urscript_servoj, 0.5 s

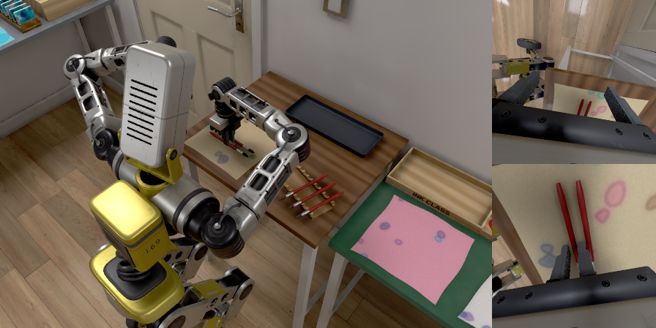R joints 104 -1 -91 86 104 -90 -4, 373 91 29, -1 0 -100, 100 1 -1, 14. L joints 133 69 -104 122 116 -104 -37, 322 282 112, 0 0 -100, 100 -1 0, 110. Torso joints 229. Base. Camera -275 -635 1004, 47 47 -75, 68 -73 -3
servoj([1.8088, -0.0210, -1.5827, 1.4944, 1.8147, -1.5725, -0.0697]) # right
rq_move(223) # right
servoj([2.3176, 1.2114, -1.8217, 2.1244, 2.0301, -1.8179, -0.6462]) # left
rq_move(0) # left
set_torso([0.229])
set_base([0.000, 0.000, 0.0000])

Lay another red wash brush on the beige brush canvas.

servoj([1.9211, 0.2312, -1.5437, 1.6885, 1.9248, -1.6315, 0.2352]) # right
rq_move(186) # right
servoj([2.3182, 1.2114, -1.8214, 2.1234, 2.0303, -1.8191, -0.6470]) # left
set_base([0.000, 0.000, -0.0001])
